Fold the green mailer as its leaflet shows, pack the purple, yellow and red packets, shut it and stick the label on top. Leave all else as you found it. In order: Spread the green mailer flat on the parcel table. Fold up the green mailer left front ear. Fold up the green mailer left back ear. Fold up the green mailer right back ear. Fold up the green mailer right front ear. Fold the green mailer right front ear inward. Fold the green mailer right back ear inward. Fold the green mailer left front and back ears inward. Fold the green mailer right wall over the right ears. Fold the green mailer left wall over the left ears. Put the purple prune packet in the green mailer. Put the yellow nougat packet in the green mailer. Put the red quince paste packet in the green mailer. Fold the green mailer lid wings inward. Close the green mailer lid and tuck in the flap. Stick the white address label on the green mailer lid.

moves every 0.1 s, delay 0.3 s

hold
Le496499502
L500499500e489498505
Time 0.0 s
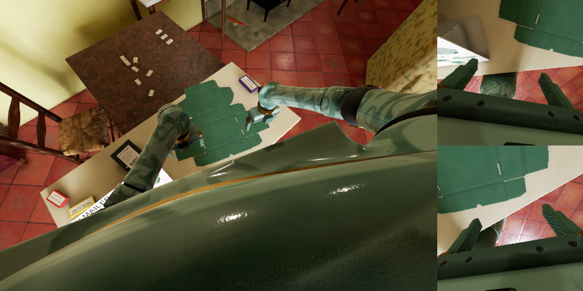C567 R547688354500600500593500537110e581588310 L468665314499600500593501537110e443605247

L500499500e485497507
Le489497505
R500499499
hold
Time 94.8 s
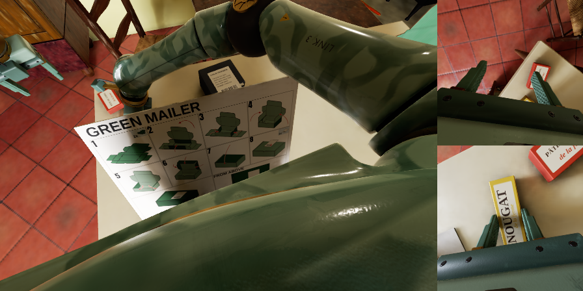C567 R432635327465593496488500599041e514549322 L378604338487598517580500561080e383555258

hold
R500496500
R500492499
R500485499
R500479499e502482504
R500479500
R500484500
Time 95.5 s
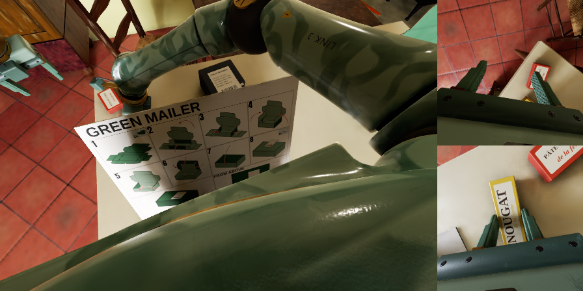C567 R432633327465593496488500599040e515548322 L378604338487598517580500561080e383555257

R501490499
hold
hold
R500498500
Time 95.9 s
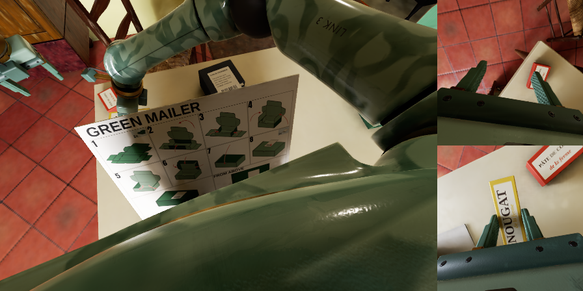C567 R432625327465593496488500599040e515542324 L378604338487598517580500561080e383555258

R500491500500502500500
R500481500500504500500
R500465499500506500500
R501452499500509500500e504458502
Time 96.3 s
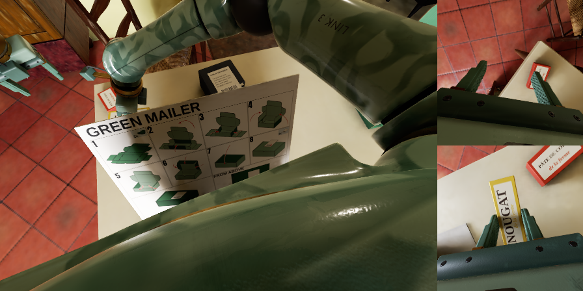C567 R432624327465593496488500599040e516541324 L378604338487598517580500561080e383555258

R505445499500514500500
R511443499500518500500 L502499500
R520444499500524500500 L507500501
R527447500500529500500e516435486 L514501503
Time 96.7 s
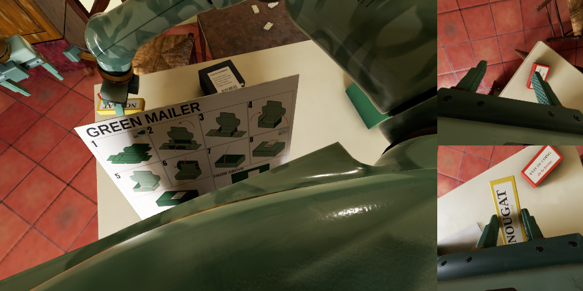C567 R432609327464593500500500600040e517530325 L378604338487598517580500561080e383555258

R533453499500533499500 L525503506
R536458499500535499500 L535505509
R537461499500535500500 L541509511
R538462499499535500500 L543512512
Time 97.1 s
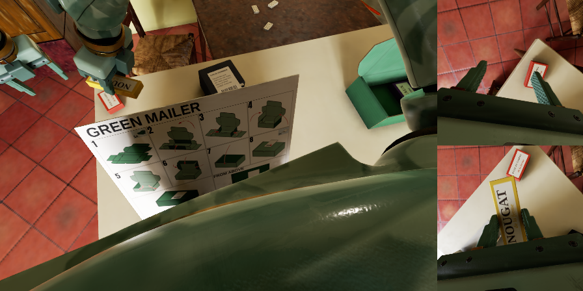C567 R441586327466593513536500593040e523505322 L382605340487598517580500561080e384555258

R537463499499534499500 L538519510
R533466499500531499500e519475482 L529524507500499499500
R525475499500523499500e518488495 L518522504
R517483500500516500500e513496500 L511516503500500500500
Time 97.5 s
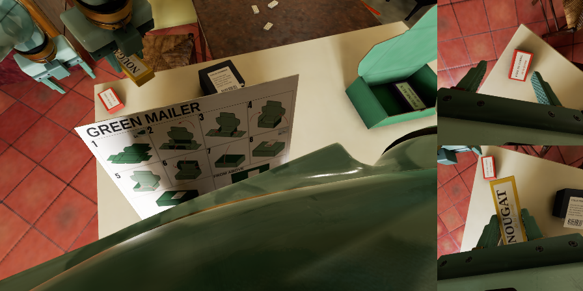C567 R456569327477593527577500564040e529482311 L399610344487598517580500561080e390558264

R508491501500508500500e506498500 L505508501
Re501500501
R500499499
hold
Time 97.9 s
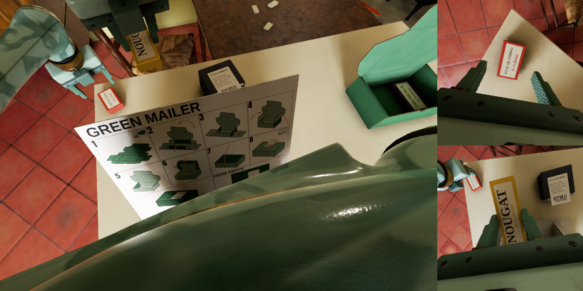C567 R465560326486593533592500538040e536475306 L406618346487598516579500561080e396562267

hold
hold
R501500500
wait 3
L500510501
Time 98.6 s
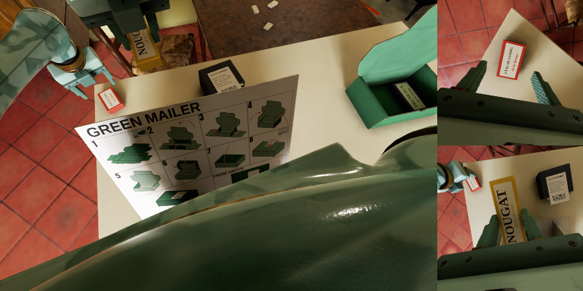C567 R465560327486593533593500538040e537475306 L406618346487598516579500561080e396562267

L500522502500501500497
L501532503
L501534503500501500497
L501528501
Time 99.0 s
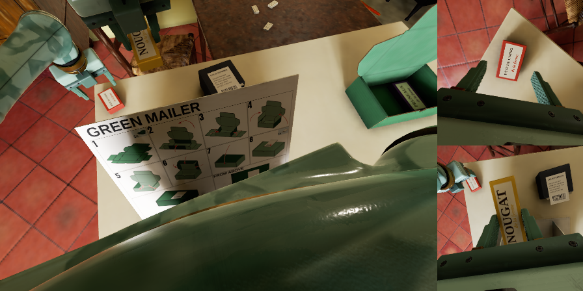C567 R466560327486593533593500538040e537475306 L406621347487598516579500561079e396563268

L501520500501500500497
L500510499
L500503499500500500497
hold
